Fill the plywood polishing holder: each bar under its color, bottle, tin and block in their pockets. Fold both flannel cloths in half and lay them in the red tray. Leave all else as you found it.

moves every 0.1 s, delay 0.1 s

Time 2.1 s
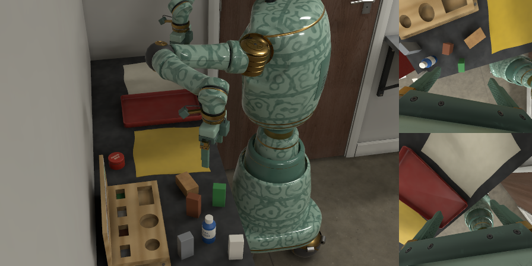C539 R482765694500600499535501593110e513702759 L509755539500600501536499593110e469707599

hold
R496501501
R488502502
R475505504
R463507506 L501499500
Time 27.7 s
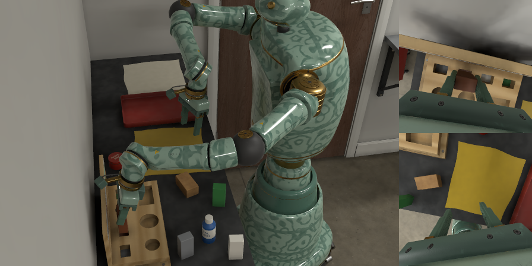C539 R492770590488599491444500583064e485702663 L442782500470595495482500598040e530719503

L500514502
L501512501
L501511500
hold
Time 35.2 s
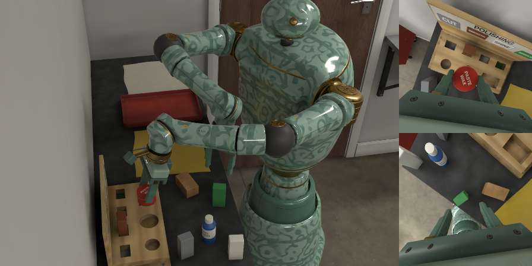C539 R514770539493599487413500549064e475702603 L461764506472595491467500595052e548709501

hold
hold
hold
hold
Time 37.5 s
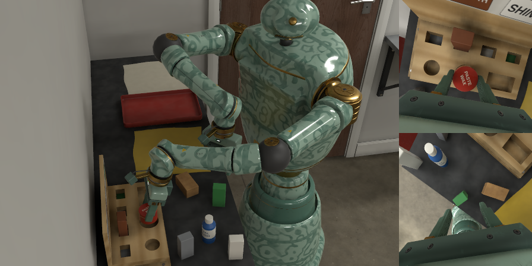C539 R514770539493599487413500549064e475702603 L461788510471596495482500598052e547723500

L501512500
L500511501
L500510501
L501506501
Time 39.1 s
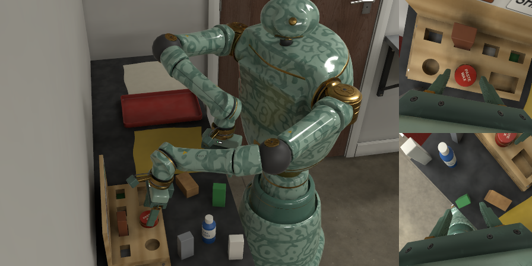C539 R514772537493598479405500531064e474703603 L462787510471596494481500598067e548722499

R502510493495486501500 L534470485500486500500
R502513494496489501500 L539481483500483500500
R501514496498494501500 L541491483500482500500
R501509498499497500500 L542497482501482500500
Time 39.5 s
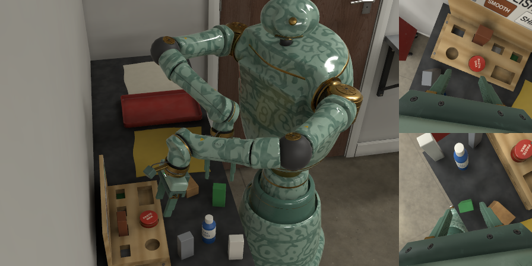C539 R515776533497596471401500511064e473706604 L475774504472595488462500593063e560711491

L542499482501481499500
L543499482500481499500
L543497483500482499500
L542495483500483500500
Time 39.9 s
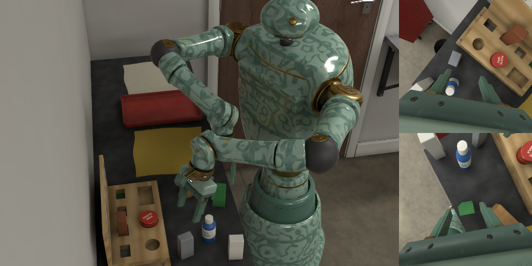C539 R515778533498596470400500508064e473708603 L493774496476595482438500579063e574707484

L539493484500484500500e531488493
L531493487500487499500e525490495
L521493492500491499500
L511496496
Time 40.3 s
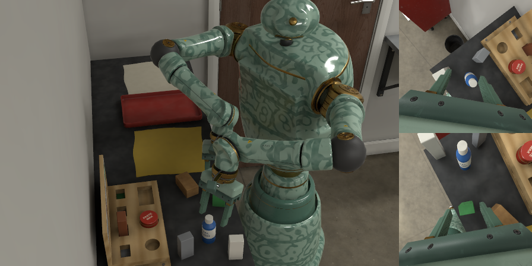C539 R515778533498596470400500508064e473707603 L509771490481595477422500563063e588703481

R500500500
hold
hold
hold
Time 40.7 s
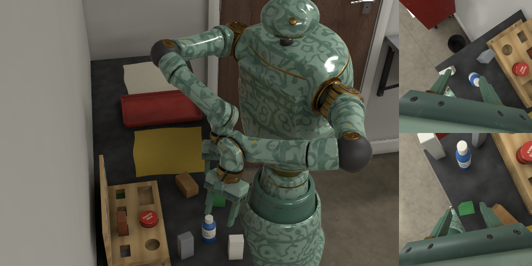C539 R515778533498596471400500508064e473708603 L512770489482595476420500560063e590702480

hold
hold
hold
R501499501
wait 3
R500506500500501500500
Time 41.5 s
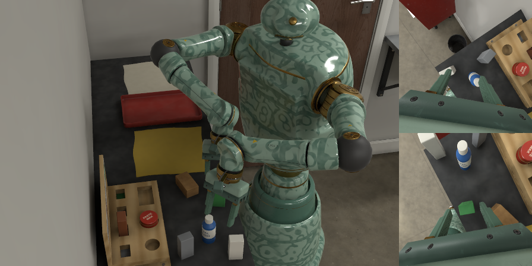C539 R515778533498596471400500508064e473707603 L512770489482595476420500560063e590702480

R499514500500502500500
R500521501500502500500
R500525501500502500500
R500522500
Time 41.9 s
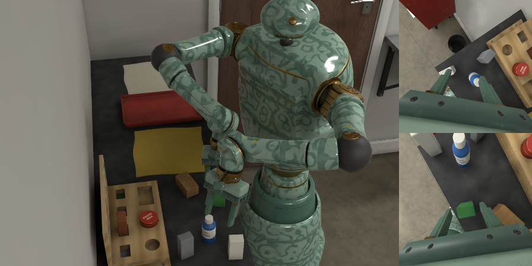C539 R515785533497596471401500511064e473711602 L512770489482595476420500560063e590702480

R500516500500500500471
R500508501
R501502501
hold
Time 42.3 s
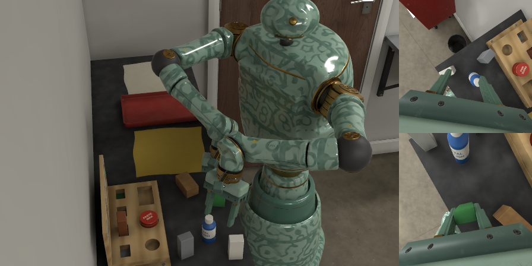C539 R514791533497596471401500511040e473715601 L512770489482595476420500560063e590702480

hold
R500499501500500500494
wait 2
R501499500
hold
R500494500
R500486500
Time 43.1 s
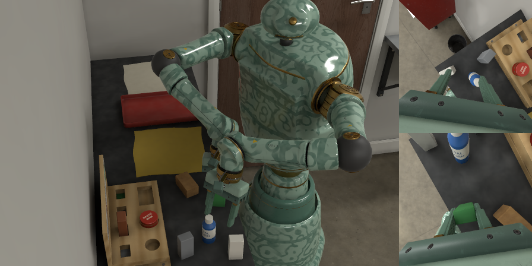C539 R515791533497596471401500511040e473715601 L512770489482595476420500560063e590702480

R494478501500504500500
R483471502500510500500
R473473502500514500500e492487513
R467482502500517501500
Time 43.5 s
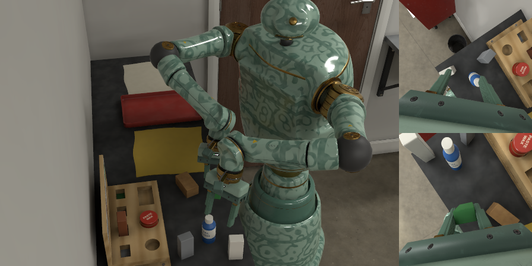C539 R510780533494596471402500521040e472709604 L512770489482595476420500560063e590702480

R463490502499519501500
R461494502499519500500
R461496503500518500500
R461497503500519500500
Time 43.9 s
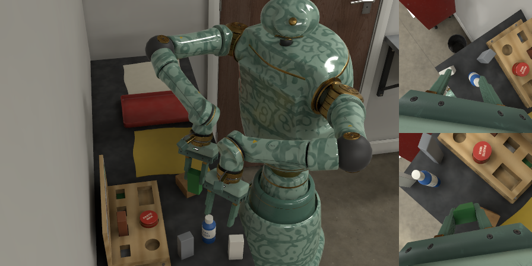C539 R493777534486596474412500547040e468707609 L512770489482595476420500560063e590702480

R461498503500519501500
R461498504500518501500
R462497503500518501500
R462497503500519500500
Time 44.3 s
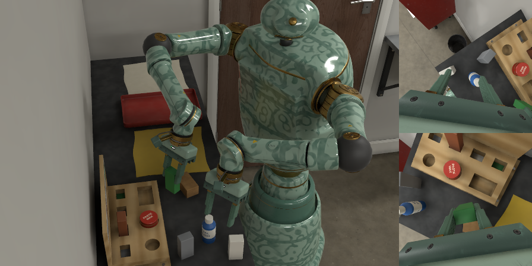C539 R476776535479596479429500570040e466707613 L512770489482595476420500560063e590702480

R462498504500519500500
R461498504500519501500
R461498503500518501500
R461498503500518501500
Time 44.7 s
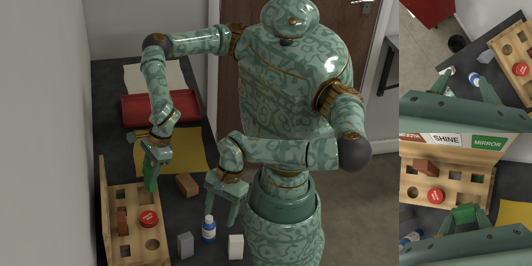C539 R458775536474596486452500588040e465707614 L512770489482595476420500560063e590702480

R459499504499518501500
R457501504499517501500
R464505503500514501500
R478510502500509501500
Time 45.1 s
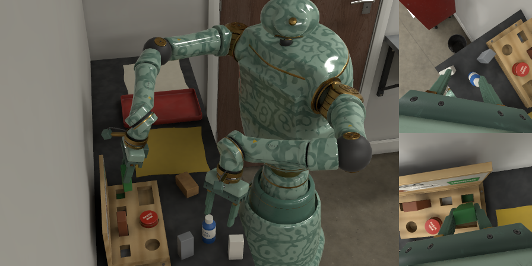C539 R440776537471596493477500597040e466710612 L512770489482595476420500560063e590702480

R490509501
R497504501500501500500
R500499500500500500500
hold
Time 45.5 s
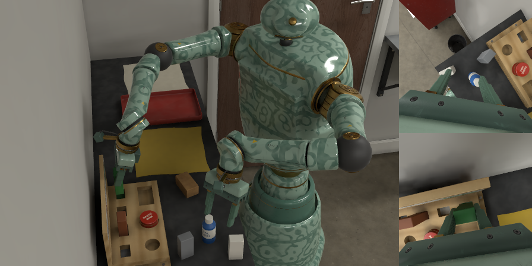C539 R436779538471596495483500598040e467714610 L512770489482595476420500560063e590702480

hold
hold
R501505500
R502511499
R502513499
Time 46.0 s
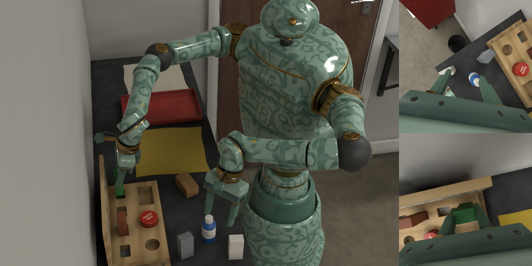C539 R436781537471596495482500598040e467714609 L512770489482595476420500560063e590702480

R501513500
R501512501
R501510501
R501505501
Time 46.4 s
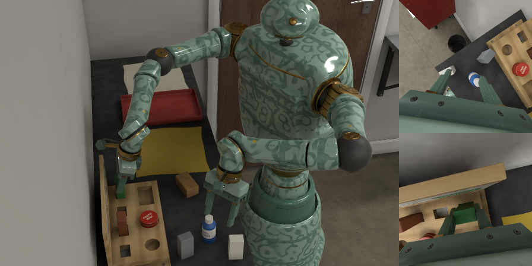C539 R436787537471595495482500598040e467718609 L512770489482595476420500560063e590702480

hold
hold
R500499500500500500514 L503500500500497500500
R500497500 L505501498500494500500
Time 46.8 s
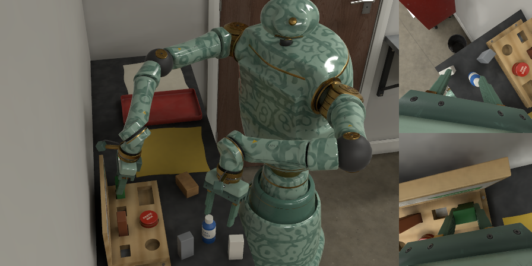C539 R436788537471595495482500598041e467719609 L512770489482595476419500559063e590702480

R501490500 L506502497500491500500
R501481501 L508502496500487500500
R501469503 L509501496500485500500
R503462508500499500496 L509500496500484500500
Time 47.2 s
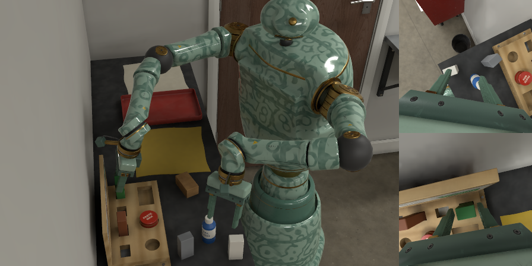C539 R436782537471595495482500598054e467716609 L515771487487596474411500545063e590702481

R509470520500494500500e487480528 L509499496500483500500
R514483531500489499500e482484541 L509500496500483500500
R513491530500490499500e486488535 L509501497500483500500
R510494521501493500500 L510503496500483500500
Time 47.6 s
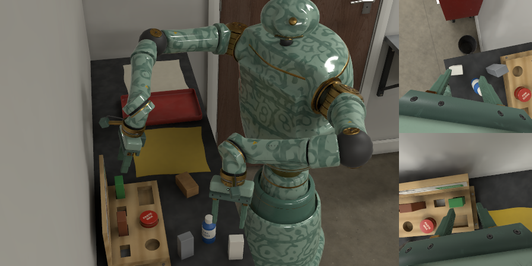C539 R440771547471595491472501596050e462707620 L519771485494596471402500521063e590700481

R506496510 L511507494499484500500
L512511494500486500500
L510513495500490500500
L508512496500494500500
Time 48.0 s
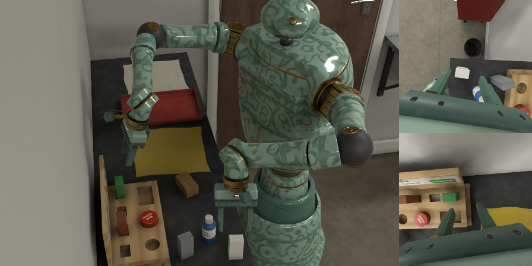C539 R442770551471595491467500595050e460704627 L524775483500596471400500499063e590699481

L505507499500497500500
hold
hold
hold
L500507500
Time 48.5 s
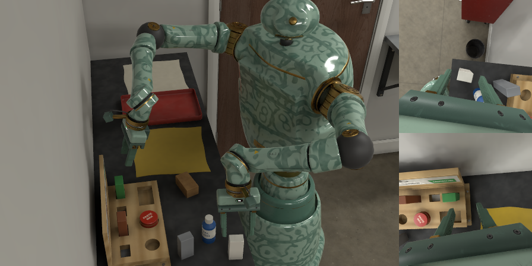C539 R442770551472595491468499595050e460704627 L525778482502596471400500494063e591701481

L500515500500499500500
L500522500
L500526501
L500523501
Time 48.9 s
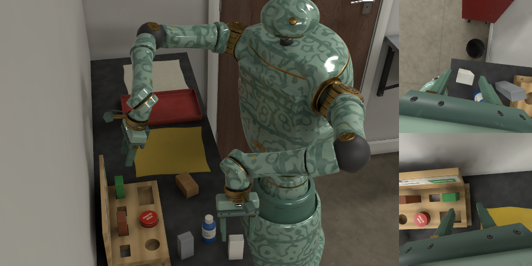C539 R442770551472595491468499595050e460704626 L525784482502596471400500493063e589704480

L500517501500500500471
L501508500
hold
hold
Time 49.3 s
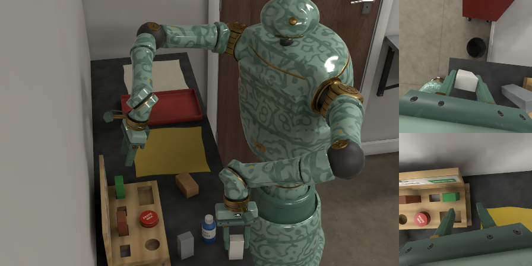C539 R442770551472595491468499595050e460704626 L525792482502596471400501493040e587708480

hold
L500499500500500500494
hold
hold
L500491501
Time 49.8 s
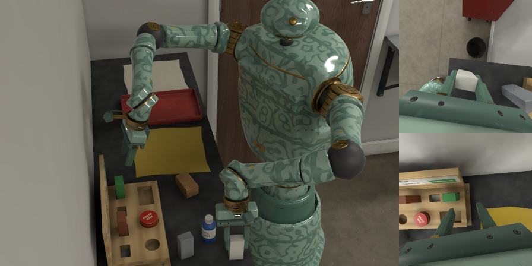C539 R442770551472595491468499595050e460704626 L525792482502596471400500493040e587708480

L499481501
L496468501500501500500
L492458501499503500500
L486455502499507500500
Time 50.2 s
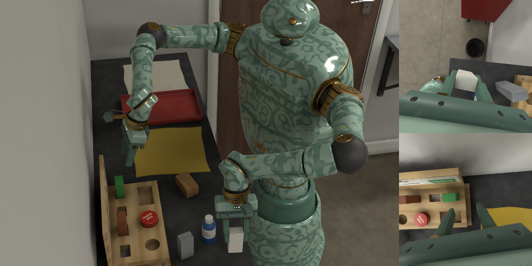C539 R442770551472595491468499595050e460704626 L524782482502596471400500495040e588704480

L479458502500511500500
L475470502500514500500
L473483502500517500500
L473493503500518500500
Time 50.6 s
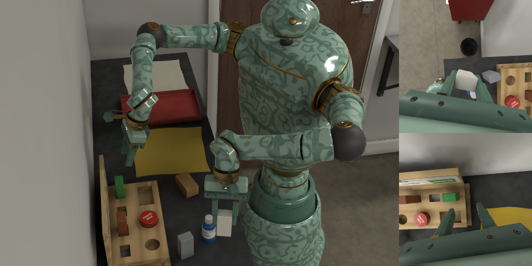C539 R442770551472595491468499595050e460704626 L514767483496595471401500513040e586697483

L474496503500518501500
L473496503500518501500
L472493503500518500500
L472489503500517500500
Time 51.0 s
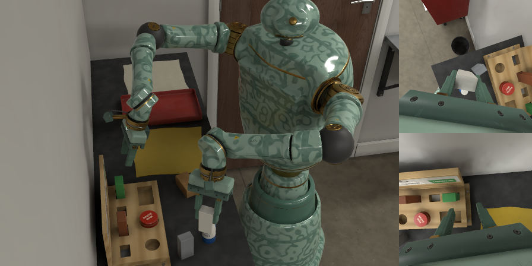C539 R442770551472595491468499595050e460704626 L502765484489596473408500540040e580699484

L472485503500516501500
L478486503499512501500
L486489502499507500500
L494493501500504500500
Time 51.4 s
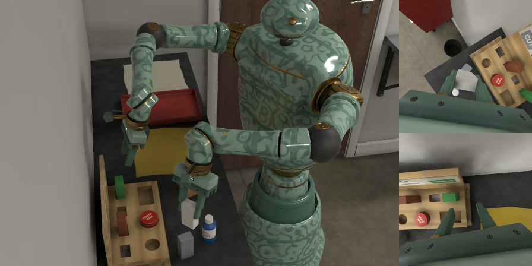C539 R442770551472595491468499595050e460704626 L491760485483595476419500558040e573700486

hold
hold
hold
L500499501 B500500499
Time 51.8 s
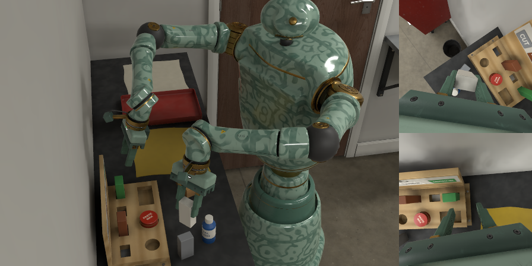C539 R442770551472595491468499595050e460704626 L490759485482596476420500560040e572700487

B499504490
B499510474
B498517457
B497522445
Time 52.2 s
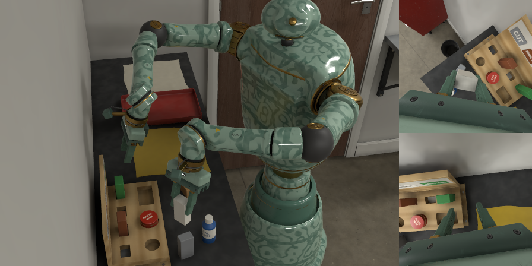C539 R441770556471595492473499596050e462704630 L485758488481596477423500564040e568700486

L501499500 B497524438
B498524439
B498522445
B498517457
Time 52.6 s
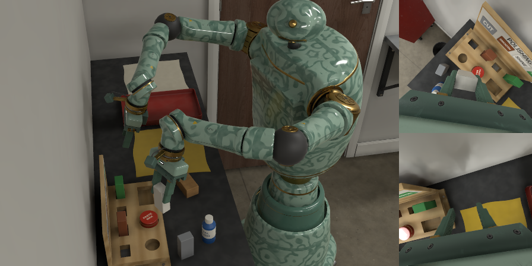C539 R439770575470595498491500600050e473704643 L470759500477596481436500577040e552700483

B498510475
hold
hold
hold
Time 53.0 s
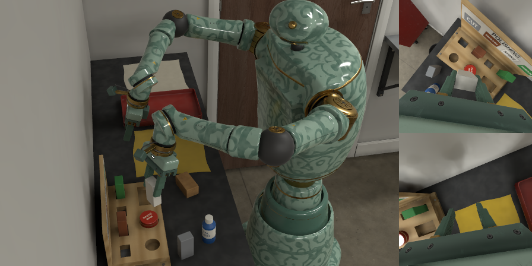C539 R440770582470595499497500600050e479704649 L466759505476596483441500581040e544700482

hold
hold
L496503503500503500500
L489507507500506500500
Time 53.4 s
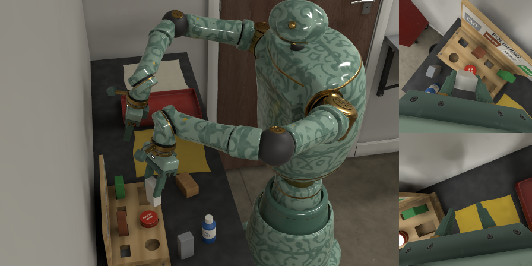C539 R440770581470595500497499600050e479704649 L466759505476596483441500581040e544700482

L481509511500509500500
L476509514500513500500
L474507516500516501500
L473507516500517501500
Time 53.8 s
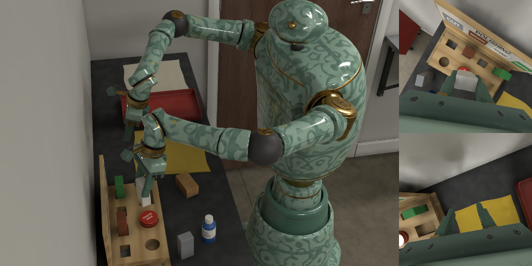C539 R440770581470595500497499600050e479704649 L457763510474596487456500590040e539704487

L471512517500517501500
L469519518500515501500
L472526516500511501500
L477529513499507501500
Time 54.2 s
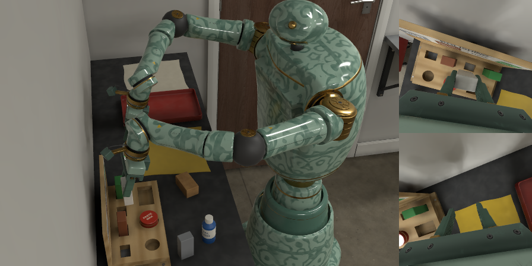C539 R440770581470595500497499600050e479704649 L444770517472596494477500597040e530712496

L486525509
L494517504500501501500
L499508501
hold
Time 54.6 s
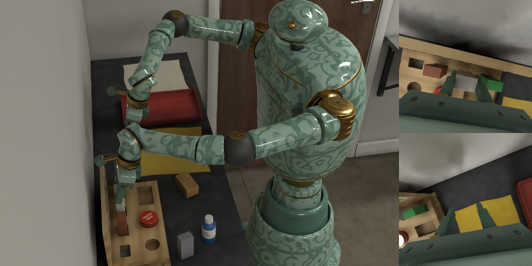C539 R440770581470595500497499600050e479704649 L438780520471596495482500598040e525720504

hold
L500499500
hold
hold
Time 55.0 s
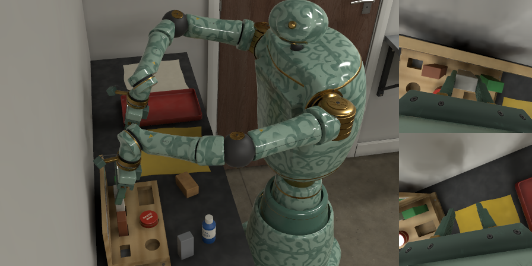C539 R440770581470595500497499600050e479704649 L438781520471595495482500598040e525721504

hold
L502505500
L502511500500501500500
L501514500
L501514500
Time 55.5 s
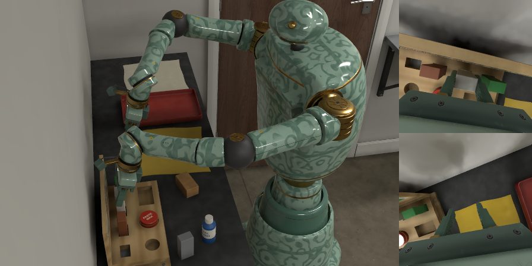C539 R440770581470595500497499600050e479704649 L439783520471595495482500598040e525722504

L501512500
L501510500
L501506501
hold
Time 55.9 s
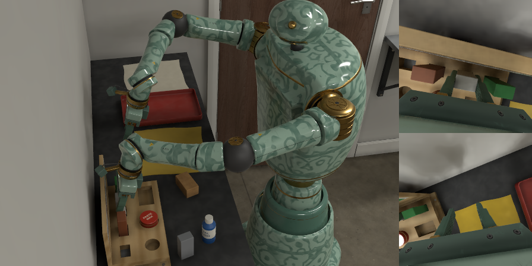C539 R440770581470595500497499600050e479704649 L439789520471596495483500598040e525726504

hold
L500501500500500499514
L500499500
L501491500
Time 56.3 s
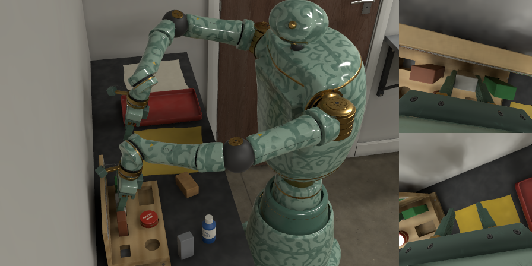C539 R440770581470595500497499600050e479704649 L439789520471596495482500598053e524726504

L502482500e501487496
L504471498500502501500e504480491
L507465496500505501510
L513471491500510501500
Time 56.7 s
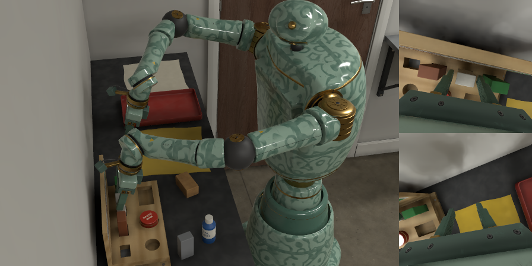C539 R440770581470595500497499600050e479704649 L439782519470595495484500599054e525721502

L519483487500515502500
L522492485501517502500
L522497485501518502500
L522499486501518502500
